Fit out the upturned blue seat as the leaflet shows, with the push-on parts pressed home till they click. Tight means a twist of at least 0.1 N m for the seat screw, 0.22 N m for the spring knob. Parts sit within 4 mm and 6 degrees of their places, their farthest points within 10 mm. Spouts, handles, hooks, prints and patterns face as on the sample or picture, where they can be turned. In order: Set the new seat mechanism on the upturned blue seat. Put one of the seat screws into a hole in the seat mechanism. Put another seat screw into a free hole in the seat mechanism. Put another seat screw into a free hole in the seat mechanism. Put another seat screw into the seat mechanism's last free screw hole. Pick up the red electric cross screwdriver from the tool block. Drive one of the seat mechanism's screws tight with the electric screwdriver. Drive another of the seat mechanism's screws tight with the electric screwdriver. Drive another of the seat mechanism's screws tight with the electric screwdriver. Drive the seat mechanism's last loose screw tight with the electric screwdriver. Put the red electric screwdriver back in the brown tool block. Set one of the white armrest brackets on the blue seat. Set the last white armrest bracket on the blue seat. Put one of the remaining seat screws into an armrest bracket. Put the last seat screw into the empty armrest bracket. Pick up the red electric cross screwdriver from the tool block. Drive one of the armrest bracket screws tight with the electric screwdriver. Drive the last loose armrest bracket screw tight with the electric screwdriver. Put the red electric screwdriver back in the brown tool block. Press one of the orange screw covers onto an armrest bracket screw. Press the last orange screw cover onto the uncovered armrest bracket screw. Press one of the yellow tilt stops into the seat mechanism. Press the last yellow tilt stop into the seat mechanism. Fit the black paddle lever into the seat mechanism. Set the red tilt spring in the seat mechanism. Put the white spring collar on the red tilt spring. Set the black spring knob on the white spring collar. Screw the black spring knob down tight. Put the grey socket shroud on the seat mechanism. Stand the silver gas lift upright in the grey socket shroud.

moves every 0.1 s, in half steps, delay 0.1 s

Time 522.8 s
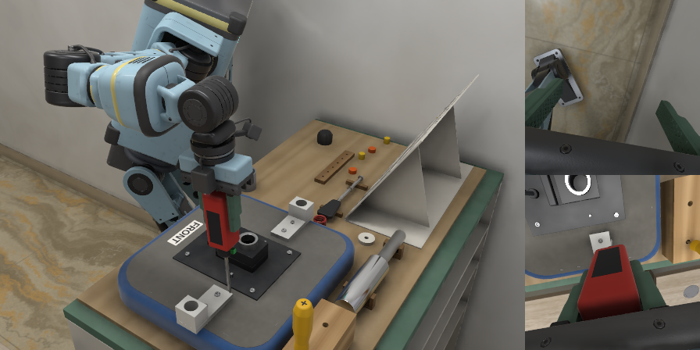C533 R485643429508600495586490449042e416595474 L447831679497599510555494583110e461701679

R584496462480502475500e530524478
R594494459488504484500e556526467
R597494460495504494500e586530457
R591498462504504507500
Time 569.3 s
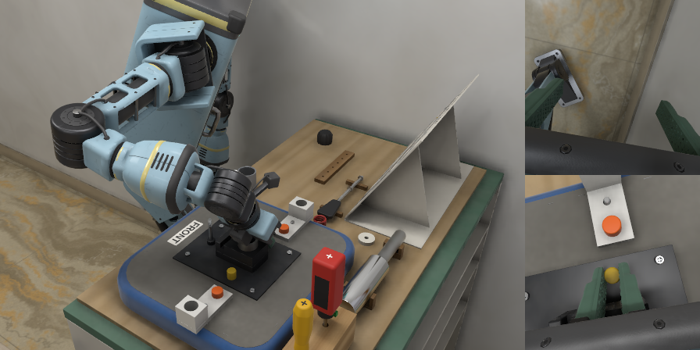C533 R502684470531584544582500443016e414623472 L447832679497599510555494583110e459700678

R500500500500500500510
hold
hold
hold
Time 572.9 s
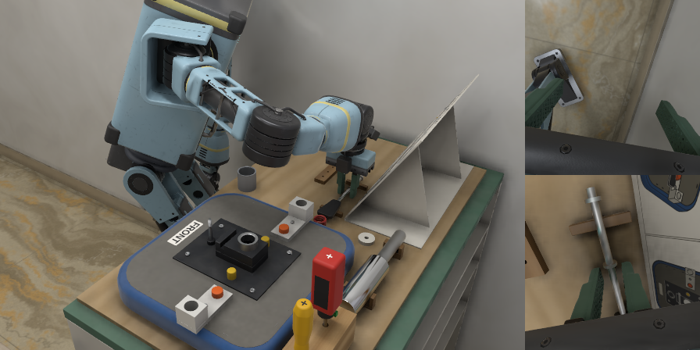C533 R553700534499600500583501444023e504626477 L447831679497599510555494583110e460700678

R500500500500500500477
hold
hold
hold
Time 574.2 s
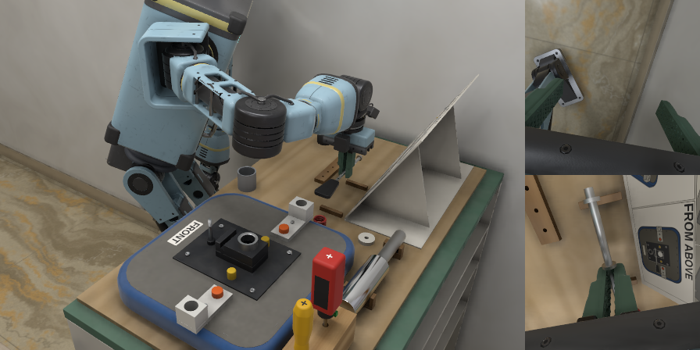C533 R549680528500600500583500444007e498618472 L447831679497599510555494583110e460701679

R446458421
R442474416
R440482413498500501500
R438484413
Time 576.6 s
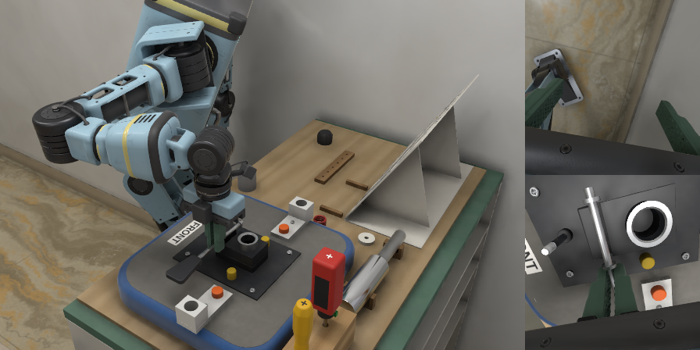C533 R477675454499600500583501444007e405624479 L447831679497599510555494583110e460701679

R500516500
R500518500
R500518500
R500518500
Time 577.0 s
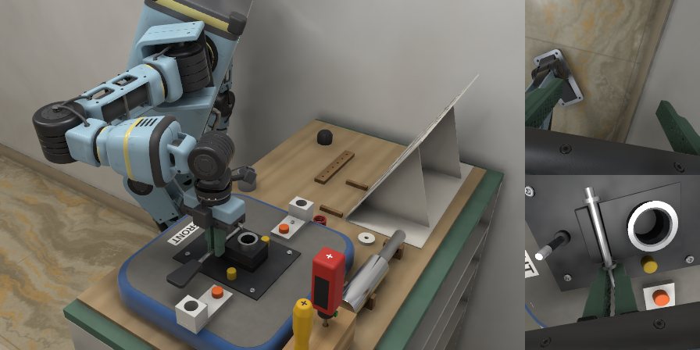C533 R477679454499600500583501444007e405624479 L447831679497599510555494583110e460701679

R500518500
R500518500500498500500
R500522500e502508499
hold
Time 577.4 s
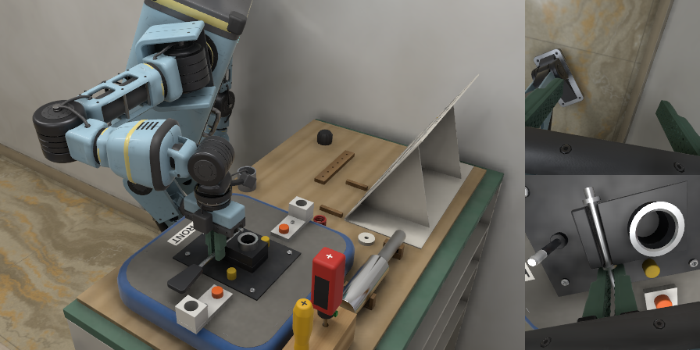C533 R477681454499600499583500444007e405625479 L447831679497599510555494583110e460700678

R500520500
hold
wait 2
R500512500
R500504500
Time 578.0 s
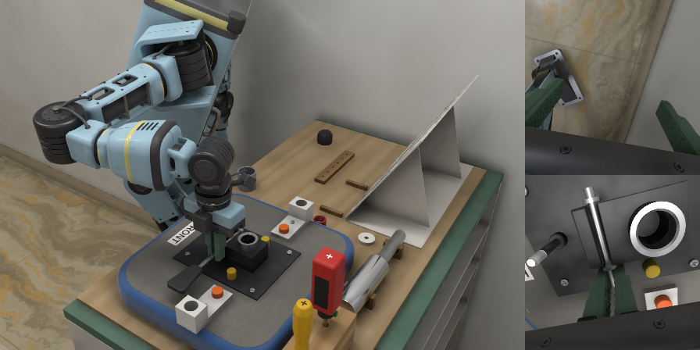C533 R477681454499600499583500444007e405625479 L447831679497599510555494583110e459700677

R500500500502500501500
R500500500502500501510
hold
hold
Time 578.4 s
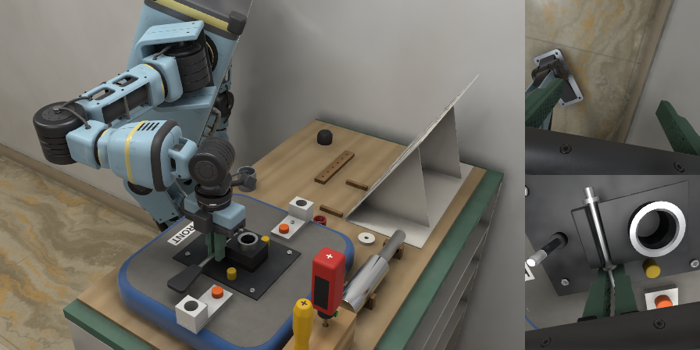C533 R477681454499600500583501444012e405625478 L447831679497599510555494583110e460700678

hold
R500496500
R501480502
R503462503
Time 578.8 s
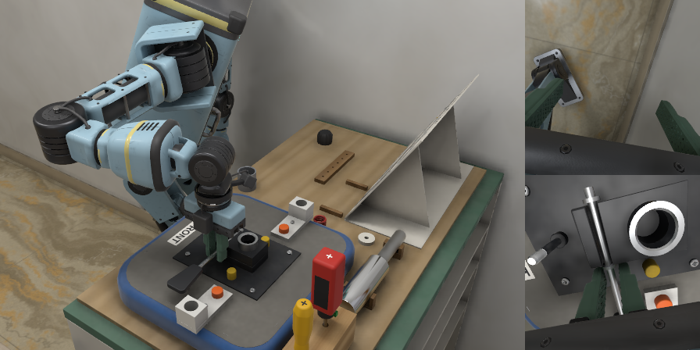C533 R477680454499600500583501444017e405625478 L447831679497599510555494583110e460700678

R517444513500502500500e515500490
R535432523500504500524e525488480
R558438538500508500500
R573454551502510501500
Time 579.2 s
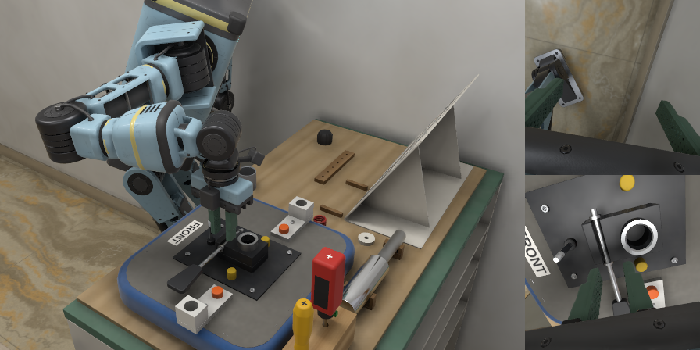C533 R484666459499600500581501442040e410622474 L447831679497599510555494583110e460700678

R582464556502510499500
R582466556501510498500
R581472557500512500500
R582482562500512500500
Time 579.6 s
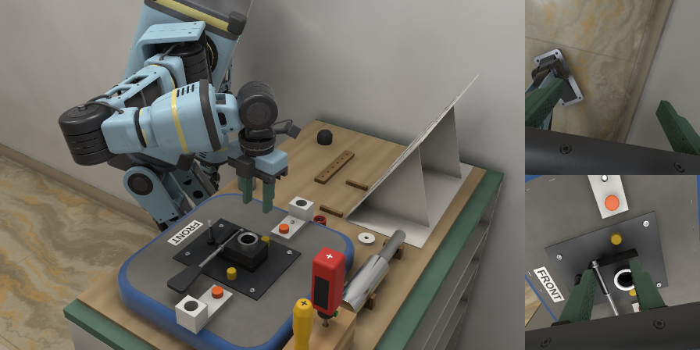C533 R502659471499600501576501435041e426618466 L447831679497599510555494583110e460700678

R583498564501512498500
R581514564501512498500
R575532564501510498500
R569544562501510498500
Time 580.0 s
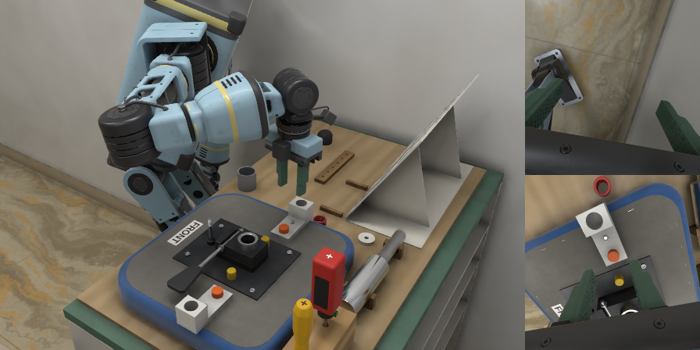C533 R517660483499600500571501430041e441617462 L447831679497599510555494583110e460700678

R562556558501510498500
R555566552501508498500
R541576537501506498500
R526580524
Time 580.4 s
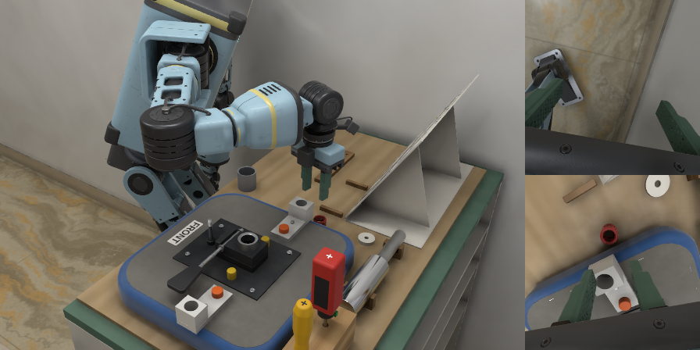C533 R530675496500600501566501425041e461618461 L447831679497599510555494583110e460700678

R511566512500502500500
R503546503
R501524498
hold
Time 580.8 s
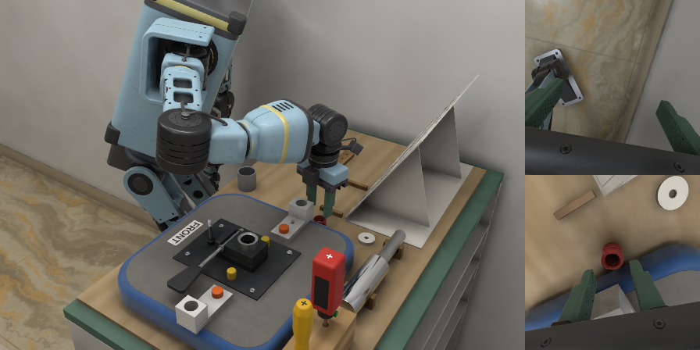C533 R531686498499600501565501424041e464620461 L447831679497599510555494583110e460700678

hold
hold
R501510502
R503524503
R503536503
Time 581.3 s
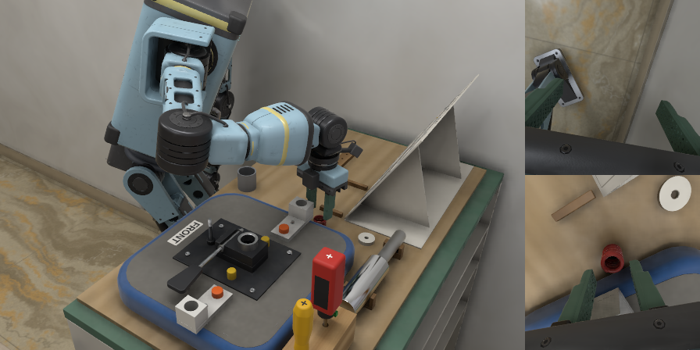C533 R532689498500600500565501424041e465621461 L447831679497599510555494583110e460700678

R501542502
R499536502
R500526500
R500516500
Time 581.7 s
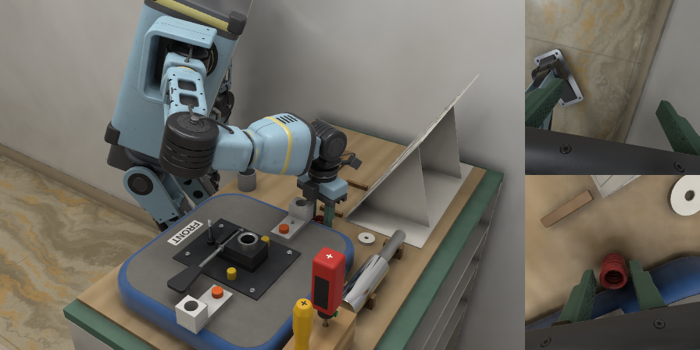C533 R532696498499600501565501424041e467622462 L447831679497599510555494583110e460700678

R500510500
hold
hold
R500498500500500500460
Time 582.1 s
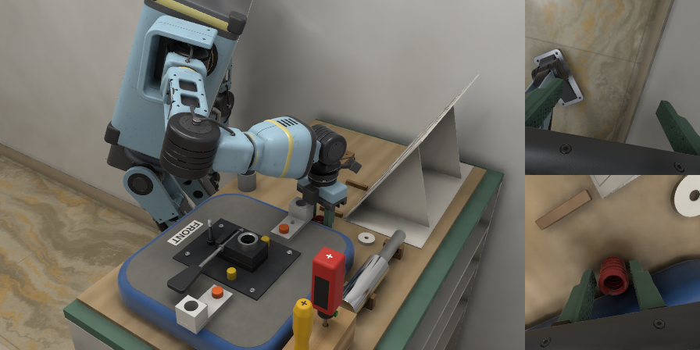C533 R532697498499600501565501424041e467622462 L447831679497599510555494583110e460700678

hold
R500500500
Re501492498
hold
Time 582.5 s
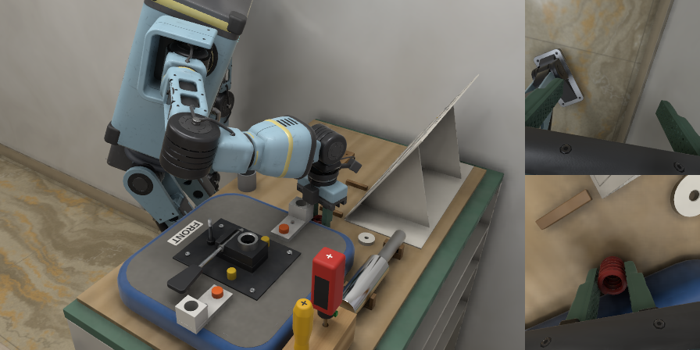C533 R532697498500600501565501424029e467622462 L447831679497599510555494583110e460700678

hold
hold
R500480500
R500456500
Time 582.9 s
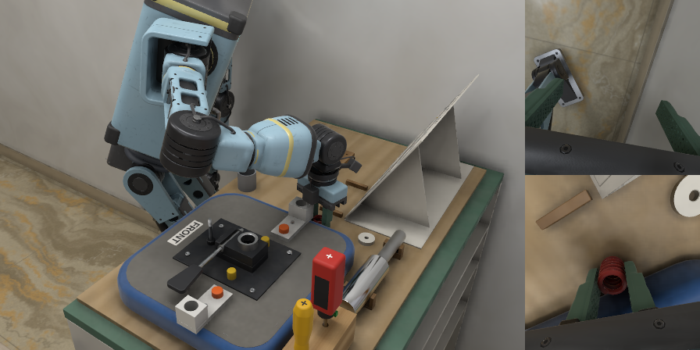C533 R532696498499600501565501424029e467621462 L447831679497599510555494583110e460701678

R500428500
R500406500
R498394499500502500500
R495396496500504500500
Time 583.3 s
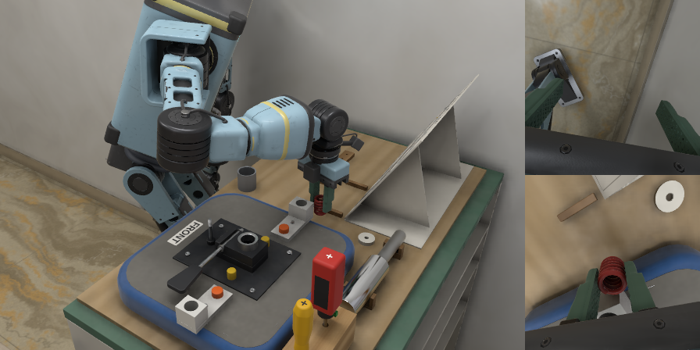C533 R532680498500600500565500424029e465619461 L447831679497599510555494583110e460701678

R481422486502516501500
R468452474502528501500
R462476466500534500500
R459488463500538500500
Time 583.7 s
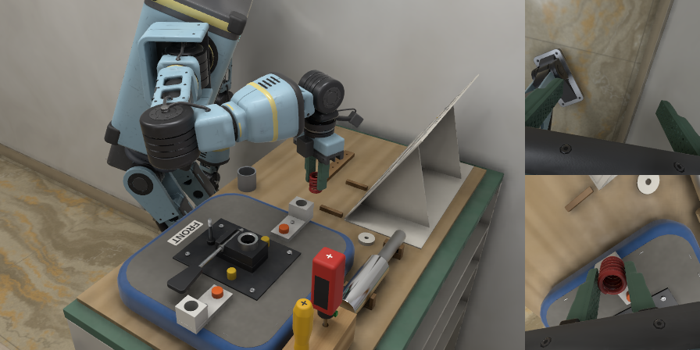C533 R527665494500600501553501415029e459617461 L447831679497599510555494583110e460700678

R458494465500538500500
R458494465500536500500
R458494465500536500500e448508505
R458494465500538500500
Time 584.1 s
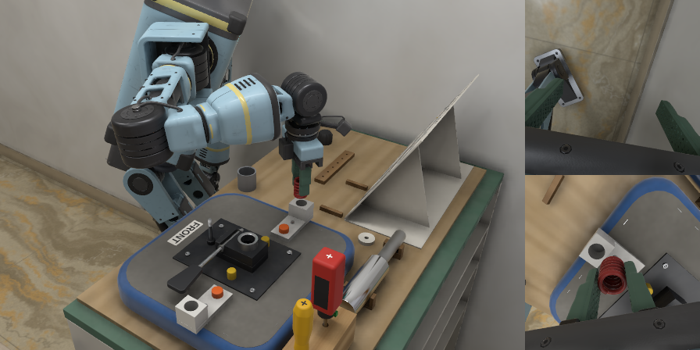C533 R519663486501600501528501404029e447617461 L447831679497599510555494583110e460701678

R460492465500538500500
R460492465500536500500
R465494469499530502500
R473496477499524502500
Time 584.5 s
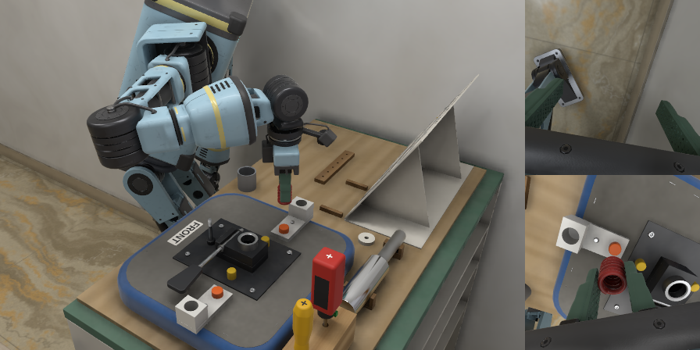C533 R509662478501600501498501400029e434618464 L447831679497599510555494583110e461701679

R487498488500514500500
hold
hold
hold
R500500500 B496499500
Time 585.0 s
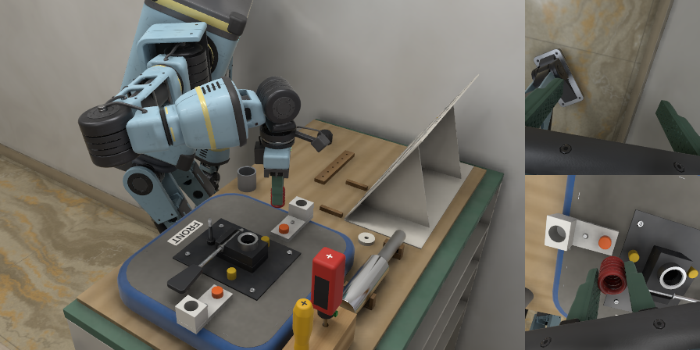C533 R508662477500600501492501400029e432618464 L447831679497599510555494583110e461701679

B485496500
B469492500
B456489500
B448488500
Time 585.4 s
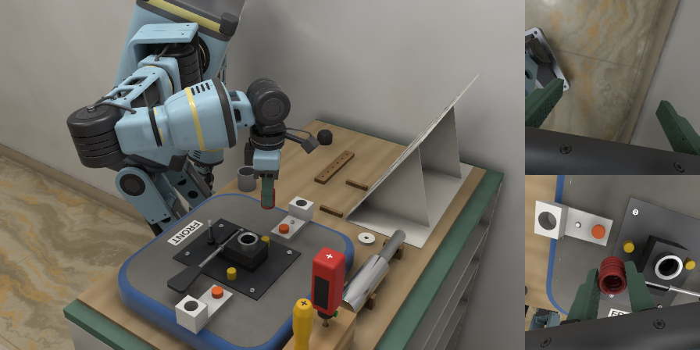C533 R500662475500600501492501400029e425618463 L438831678496599510555494583110e454701678

B447487500
B452488500
B463491500
B478495500
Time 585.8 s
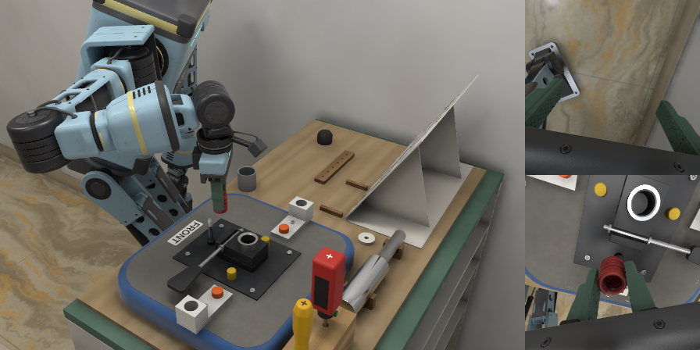C533 R476662471501600501492501400029e403618459 L416831674497599510555493583110e432701674

hold
hold
hold
hold
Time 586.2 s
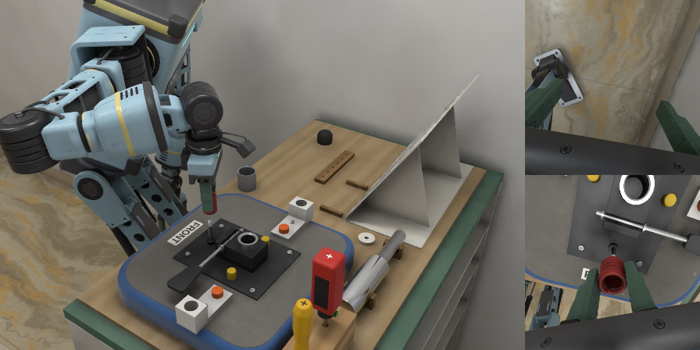C533 R474662471500600501492501400029e397618459 L413831673497599510555494583110e426701673

hold
hold
hold
R500506500
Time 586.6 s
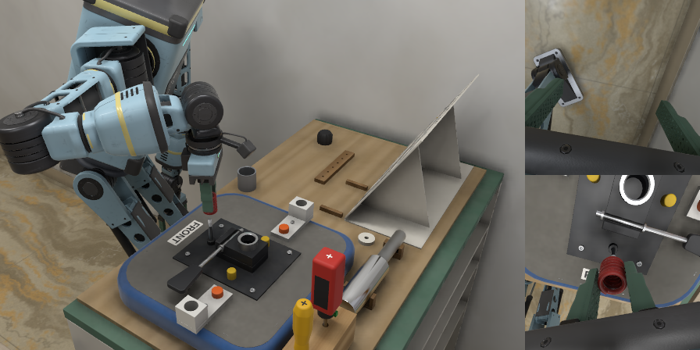C533 R473662471501600501492501400029e397618459 L413831673497599510555494583110e426701673

R498514499499500502500
R496516501
R498518501501500502500
R498526499
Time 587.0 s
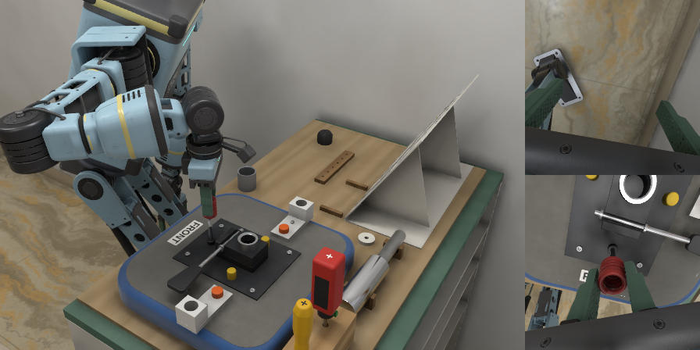C533 R473665471499600501492501400029e397618459 L413831673497599510555494583110e426701673

R500534500
R500542500
R500548500
R500546500
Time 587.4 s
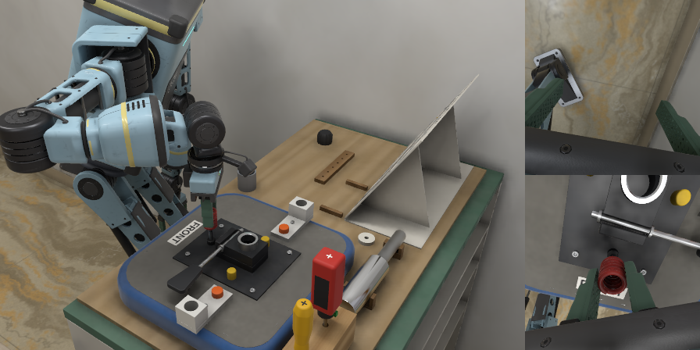C533 R473674471499600501492501400029e397617459 L413831673497599510555494583110e426701673

R500538500
R500528500
R500520500
R500516500e500506500
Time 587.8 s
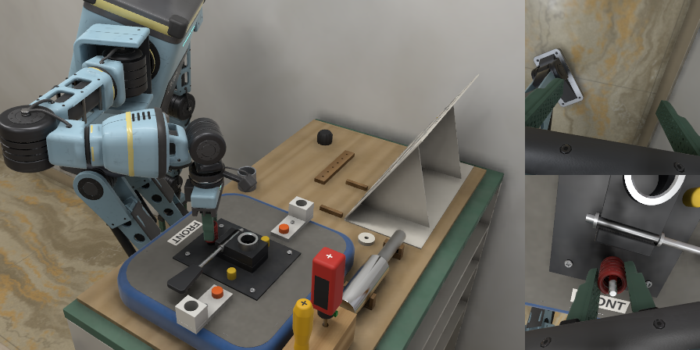C533 R473681471499600501492501400029e397617459 L413831673497599510555494583110e426701673

R500514500 Le500500500
R500508500
hold
hold
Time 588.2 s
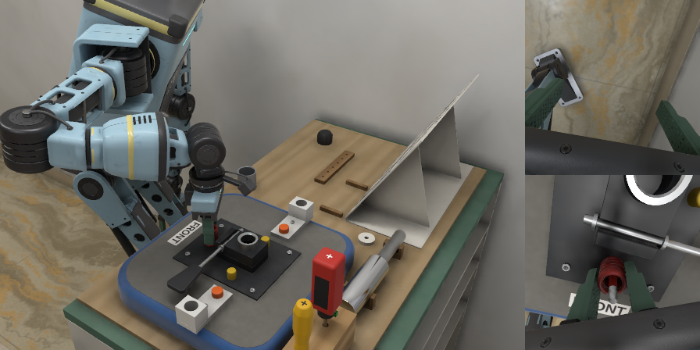C533 R473682471499600501492501400029e397617459 L413831673497599510555494583110e426701673

hold
R500500500500500500500
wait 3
R500500500500500500510
hold
hold
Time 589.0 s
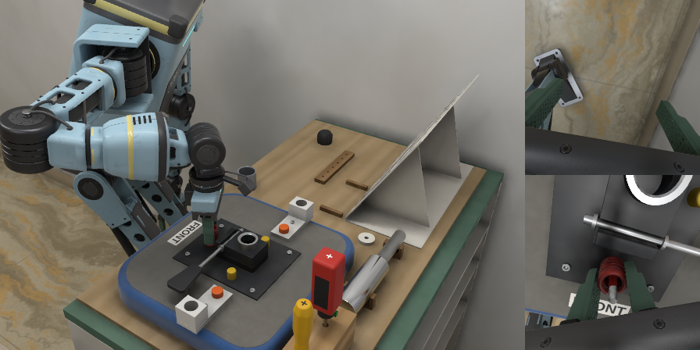C533 R473682471499600501492501400029e397617459 L413831673497599510555494583110e426701673

hold
hold
R500484500
R502464501
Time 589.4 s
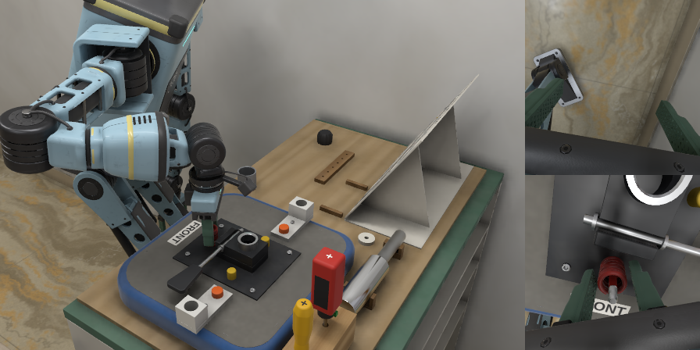C533 R473681471499600501492501400039e397617459 L413831673497599510555494583110e426701673

R508436502
R520416504499500498500
R553428512500498492500
R588458520500498487509
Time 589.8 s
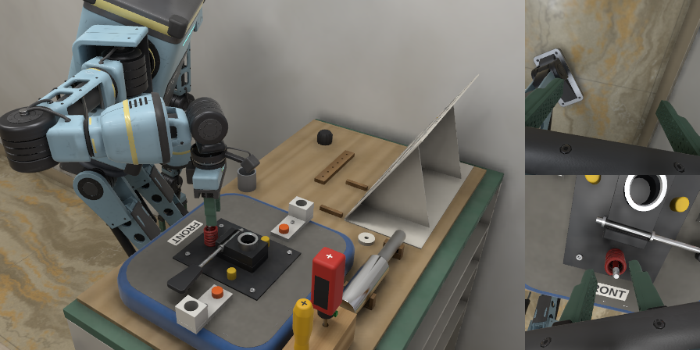C533 R476668471501600501492501400039e398617458 L413831673497599510555494583110e426701673

R610488524500498485500
R613508525499498483500
R613518525499498483500
R613522525499498483500
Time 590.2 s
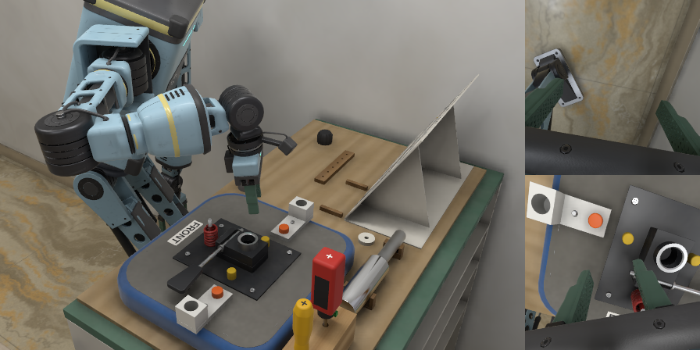C533 R502666478513599501494501400048e420617455 L413831673497599510555494583110e426701673

R613526525499498481500
R612530525499498481500e581504507
R610534524497498482500e580504513
R610536522497498482500e580508518 Le500500500
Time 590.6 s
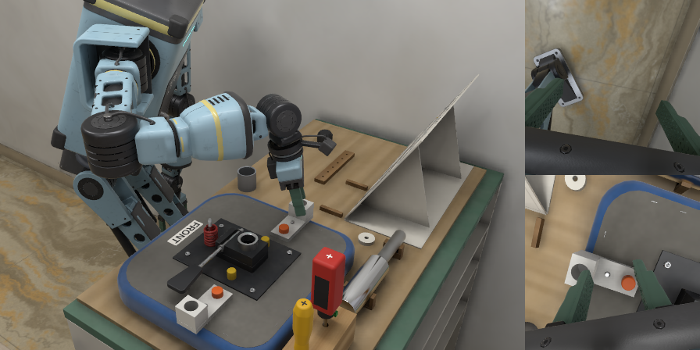C533 R526672483526597500496501400048e439618457 L413831673497599510555494583110e426701672

R608544524499498483500e577514521
R604546523499498481500
R596550520497500482500
R583558516498500485500
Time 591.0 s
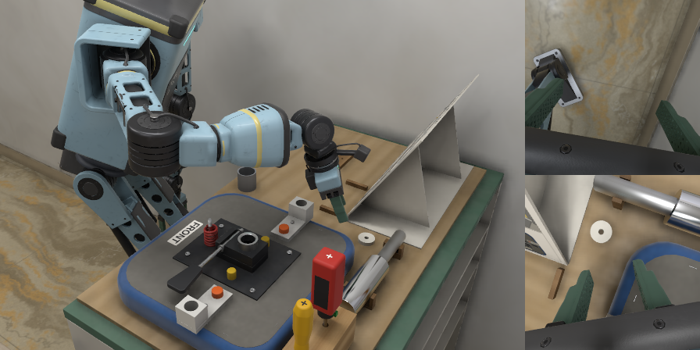C533 R548682488537593500497501400048e455622462 L413831674497599510555493583110e427701674

R555558510499498489500
R524550503
R506532500499500498500
hold
